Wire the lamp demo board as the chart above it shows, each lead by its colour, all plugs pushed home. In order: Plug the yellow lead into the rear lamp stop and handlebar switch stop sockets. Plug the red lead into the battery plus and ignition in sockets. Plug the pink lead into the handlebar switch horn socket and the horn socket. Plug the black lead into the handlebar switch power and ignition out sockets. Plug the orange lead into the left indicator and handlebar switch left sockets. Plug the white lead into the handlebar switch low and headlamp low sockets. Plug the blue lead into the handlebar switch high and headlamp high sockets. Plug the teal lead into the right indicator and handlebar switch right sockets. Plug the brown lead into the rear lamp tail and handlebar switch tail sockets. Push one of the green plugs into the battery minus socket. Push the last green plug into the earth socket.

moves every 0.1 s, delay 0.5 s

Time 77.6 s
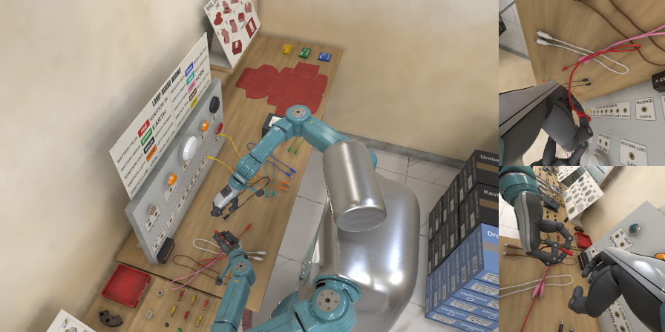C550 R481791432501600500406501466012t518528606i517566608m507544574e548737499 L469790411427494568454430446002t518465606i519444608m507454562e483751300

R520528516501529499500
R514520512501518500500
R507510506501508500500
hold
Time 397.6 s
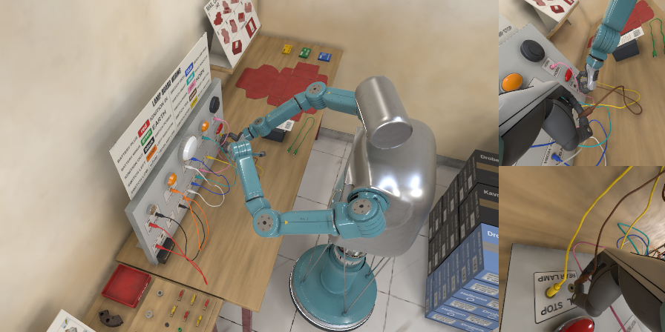C550 R463808542406509532484570431001t517535607i518555609m506546562e572748555 L486785491500600500534500406000t518464605i519444607m506455563e516756402

R494501503t502516491i503485490
R494501503t503518490i504483488
R493501504t503520489i504481487
R492501505t503522487i504480485
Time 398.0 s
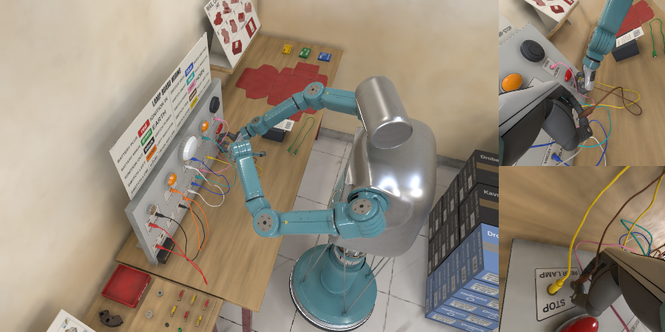C550 R461807543406510531484570431001t517535607i518555609m506546562e570748553 L486785491500600500534500406000t518464605i519444607m506455563e516756402

R491500505 Lt501488495
R491501505
R492501504
hold
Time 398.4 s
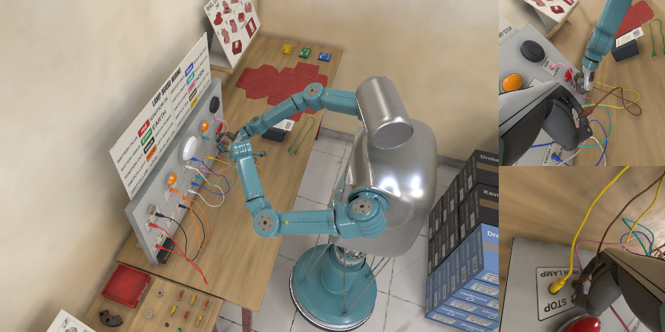C550 R460808544405510531484570431001t517535607i519555609m506546562e569748552 L487785491500600500534500406000t518464605i519444607m506455563e516756402

hold
R495500503
R497500502
R499500501
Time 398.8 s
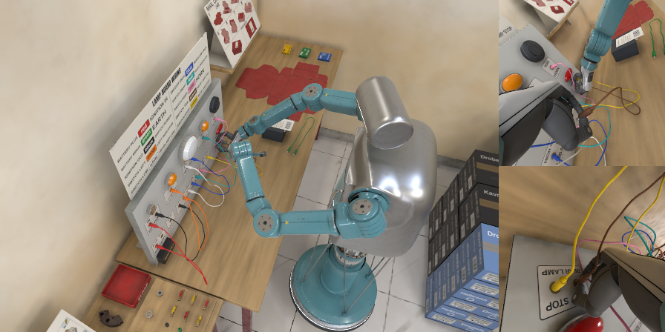C550 R459807544405510531484570431001t517535606i519555609m506546562e568747551 L487785490500600500534500406000t518465606i519444607m506455563e516756402

R500500500
hold
hold
R500500500
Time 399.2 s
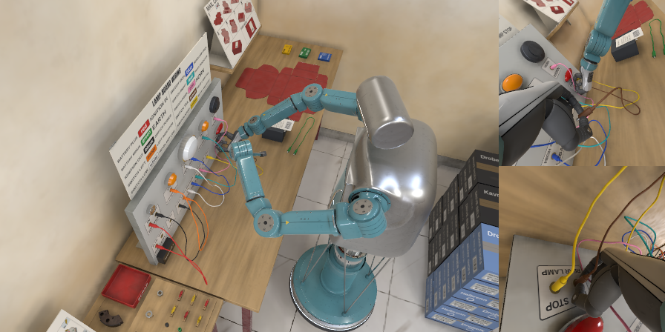C550 R459808544406510531484570431001t517534606i519555609m506546562e568747551 L487785491500600500534500406000t518465606i519444607m506455563e516756402

hold
R501500500t503518490i504482488
Rt502514492i503486491m500500499
Rt502511494i502489493
hold
Rm500499500
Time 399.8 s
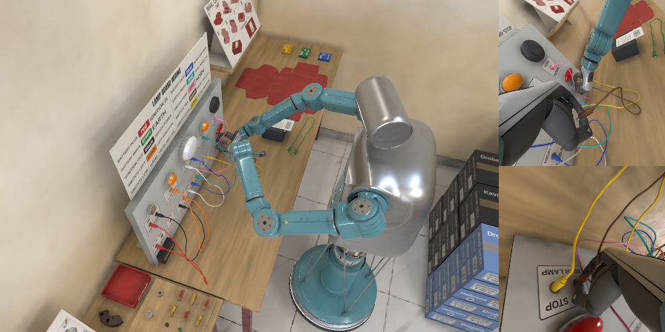C550 R459807544406510532484571431001t517535607i519555609m506546562e569747552 L486785491501600500534500406000t518465606i519444607m506455563e516756402

Rt501507496i500494495m500499503
Rt500499499i499502497m500498507
R501500500t500493499i499510498m500497509
Rt500492500i498511499m500499508
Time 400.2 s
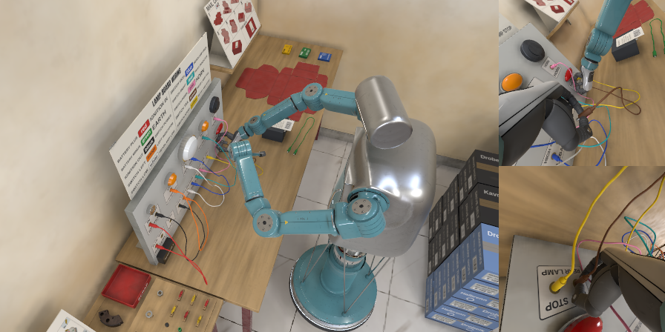C550 R459807544406510531484570431001t517535607i520555610m507546562e569747552 L486785491501600500534500406000t518465606i519444607m506455563e516756402

Rt500493500i498510500m500501506
Rt500497500i498504500
Rt500499500i499500500
Rt500501500i500499500
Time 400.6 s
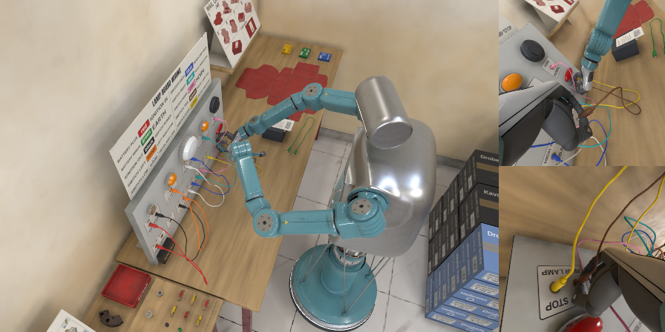C550 R459807544406510531484571431003t517533606i519559607m507543568e569747552 L486785491501600500534500406000t518465606i519444607m506455563e516756402

hold
R502499498
R511495491
R521489484
R532480478
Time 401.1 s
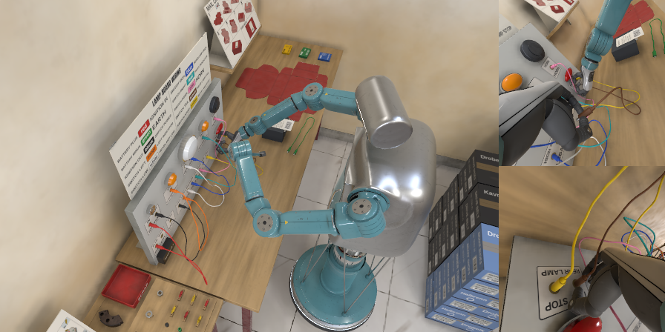C550 R459807544406510531484571431014t517527606i517567608m507544574e569747552 L486785491501600500534500406000t518465606i519444607m506455563e516756402

R540472474500499500500
R543464475500496501500
R541460475500494501500 L500500498
R535464466500492501500 L500499487499501500500
R527471455500490502500 L499498473499502500500
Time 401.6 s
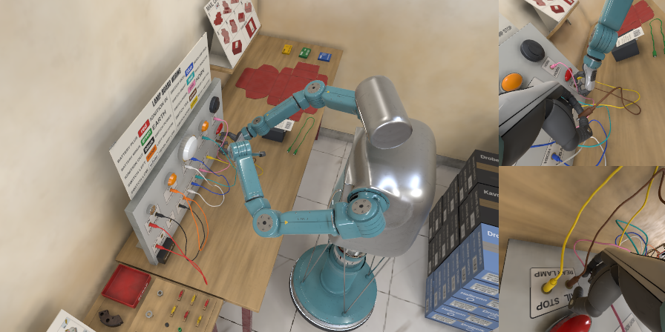C550 R466804539406510532484571431013t517527606i517567608m507544574e575745559 L486785491501600500534500406000t518465606i519444607m506455563e516756402

R518480445500490502500 L499498459500504500500
R512486439500490502500 L499497450500505500500
R509489437500490502500e475501484 L499497445500505500500
R509491437500490502500e472501480 L500496443500505500500
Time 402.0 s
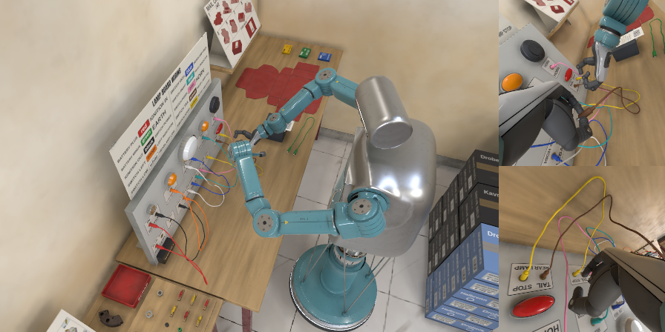C550 R484788528404509526488571430013t517527606i517567608m507544574e586735569 L487785490501600500534500406000t518465606i519444607m506455563e516757400

R509491437500490502500 L500496446499505499500
R509491437500489502500 L500497452499505499500
R509491438500489502500 L500498463500505500500
R509491439500490502500 L500498474
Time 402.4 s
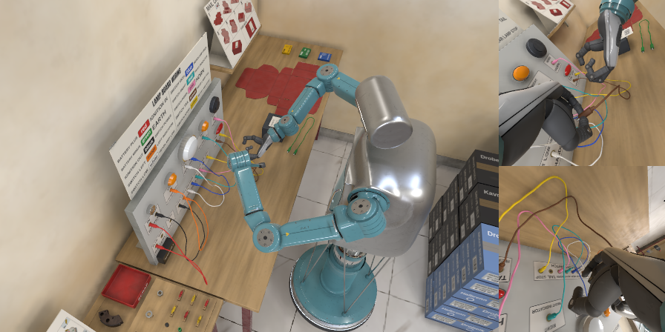C550 R491780503401506511496570429013t517527606i517567608m507544574e579735565 L486784471500600500529500404000t518465606i519444607m506455563e516759382

R508491443500491502500 L499498486
R507492450499492501500 L500500495499501499500
R506494461499493501500
R504496473 L500500501
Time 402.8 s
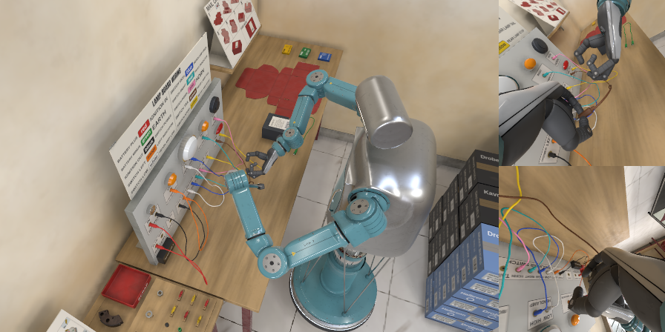C550 R495776475400503496505571429013t517527606i517567608m507544574e567736554 L486783450500600500522500402000t518465606i519444607m506455563e520758364

R502498486500498500500
hold
hold
hold
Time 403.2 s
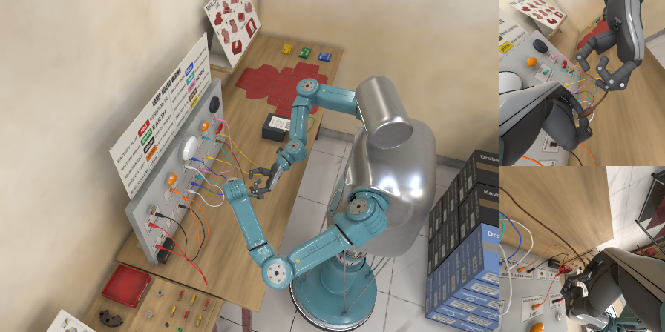C550 R499772451401501483512570430013t517527606i517567608m507544574e558737541 L486782444500600500519500402000t518465606i519444607m506455563e521757362

hold
hold
hold
hold
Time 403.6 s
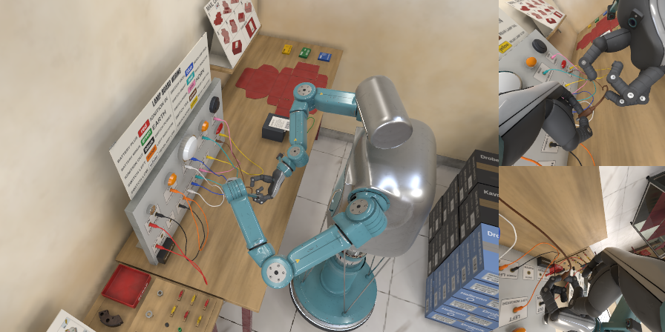C550 R500772446402500481514570430013t517527606i517567608m507544574e556737538 L486782444500600499519499402000t518465606i519444607m506455563e521757362

R493508498500501503500
R485515496499502505500
R481518495499502506500
R480515495499502506500
R482510496
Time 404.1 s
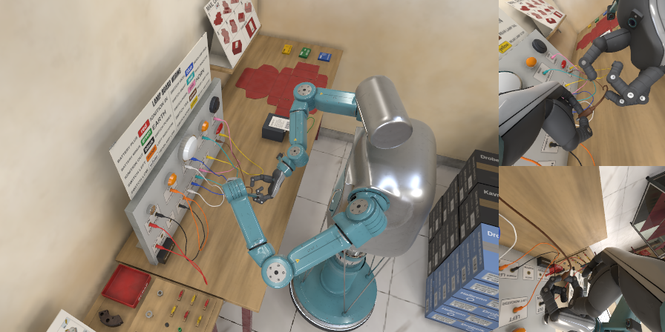C550 R499772446402500481514570430013t517527606i517567608m507544574e556737538 L486782444500600499519499402000t518465606i519444607m506455563e521757362

R486505497500500501500
R492502499
hold
hold
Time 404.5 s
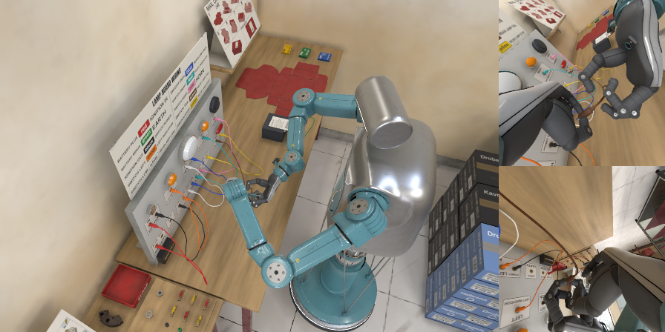C550 R493777444402493483507570429013t517527606i517567608m507544574e556746534 L486782444500600499519499402000t518465606i519444607m506455563e521757362

hold
Rt501504500i501495500
hold
Rt500504500i500495500
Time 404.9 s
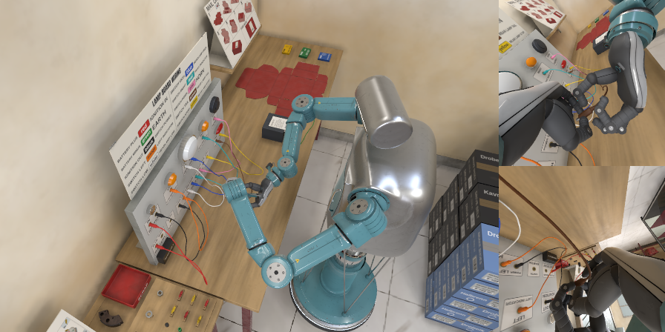C550 R488779443402491484505570429013t517527606i517567608m507544574e556747532 L486782444500600499519499402000t518465606i519444607m506455563e521757362

Ri500495500
Rt500502500i501495500
Rt500502500i501495500
Rt500503500i500495500
Rt500499500i499500500
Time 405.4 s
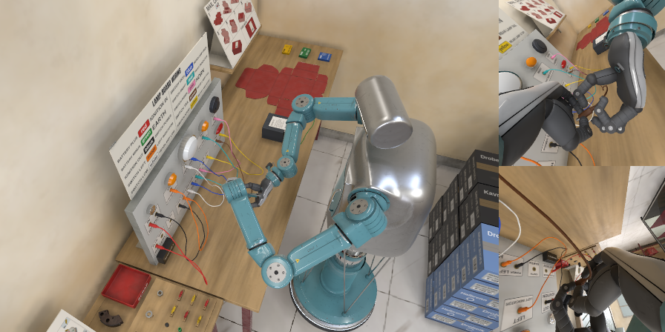C550 R488779443402491484505570429008t518530606i518563608m507544574e556747532 L486782444500600499519499402000t518465606i519444607m506455563e521757362

Rt501506496i501494496m500500499
Rt502513492i503488491m500500497
Rt502518489i504483488
Ri504484489m500500497
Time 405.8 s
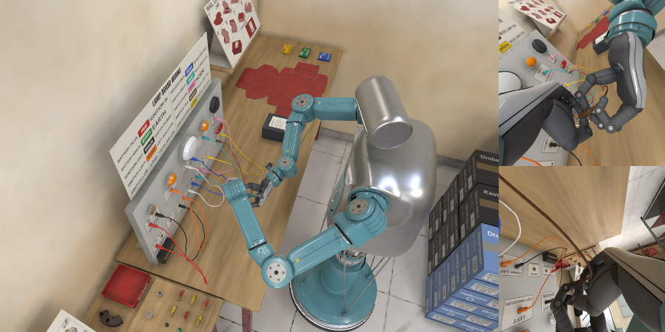C550 R488779443402491484505570429003t518533607i519558608m507544574e556747532 L486782444500600499519499402000t518465606i519444607m506455563e521757362

Rt502518490i504482489m500500497
Rm500500497
Ri504482488m500500497
Ri504482487m500500497
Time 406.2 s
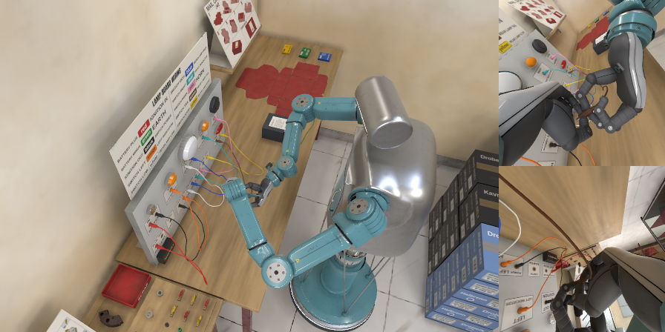C550 R488779443402491484505570429001t518535605i519557607m507544572e556747532 L486782444500600499519499402000t518465606i519444607m506455563e521757362

hold
Rm500500497 Lt501494497i502507496
Lt500500499i500501500
Lt500501500i500499500
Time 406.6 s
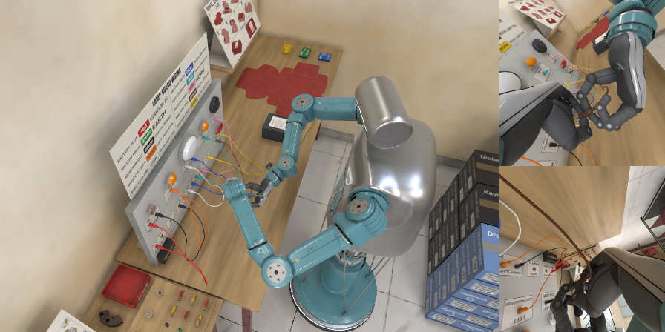C550 R488779443402491484505570429000t518535606i518556608m507544568e556747532 L486782444500600499519499402000t518465606i519444607m506455563e521757362

Rm500501498 L500500500t500501500i499498500
Lt500502500i499498499
Lt500503500i499498499
Lt500508502i499492500m500501504
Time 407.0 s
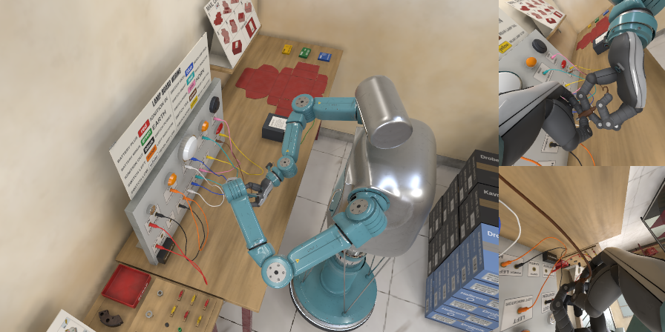C550 R488779443402491484506570429000t518535606i519556608m507544565e556747532 L486782444500600499519499402001t518465606i519444607m506455563e521757362

Lt500506502i499493501m500502507
Lt500503500m500501509
hold
Lt500499499m500499504
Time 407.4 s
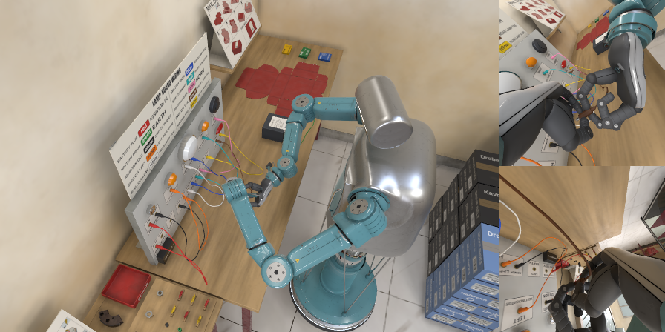C550 R488779443402491484505570429001t518535606i519556608m507545563e556747532 L486782444500600499519499402005t518467606i518441607m506455563e521757362

Lm500499503
L500492500m500500502
L500478500
L496475504500494500500
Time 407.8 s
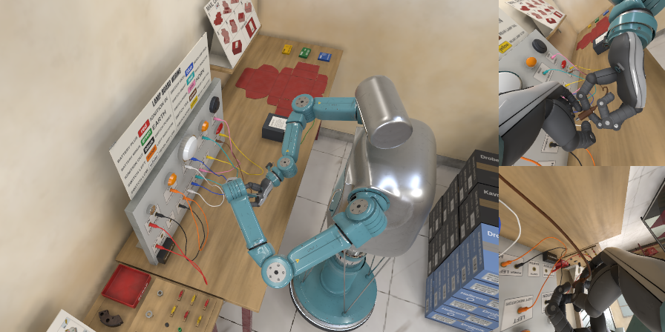C550 R488779443402491484505570429001t518535606i519556608m507545563e556747532 L486782444500600499519499402013t518473607i517434608m506457571e521757362

L487484512500484500500
R501500507500501500500 L485495514501481500500
R503499519500502499500e505495515 L490502510501486500500
R506498533500505499500e509492524 L494506506500489501500
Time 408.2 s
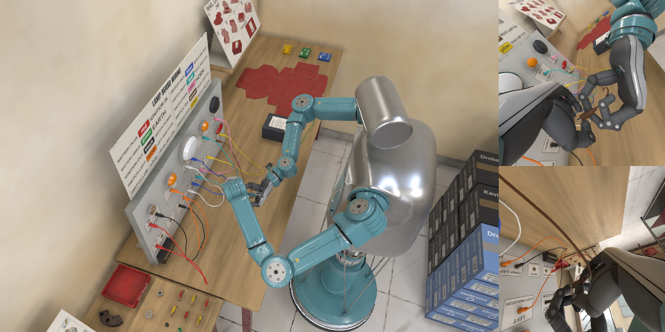C550 R488779443402491484505570429001t518535606i519556608m507545563e556747532 L486778444500600499519499402012t518472607i517434608m506457574e520755362

R507498544500508498500e514491530 L494508506500488501500
R508498551500509497500e520493534 L493510507500486500500
R509498555501510497500 L492512507500484500500
R507500557501511497500 L493513507500483500500
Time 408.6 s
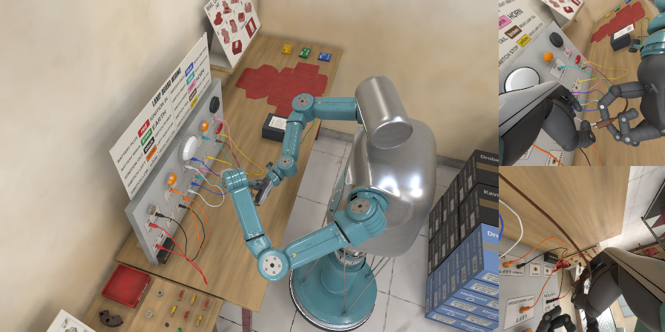C550 R489779447401492485505570429001t518535606i519556608m507545563e557746535 L481775449501600500540500409012t518472607i517434608m506457574e518754367

R503503557500511497500 L493512507500483501500
R494511552499511497500 L493511507500484501500
R482523543499511497500 L493511507500484500500
R470533532500512497500 L494508505500488500500
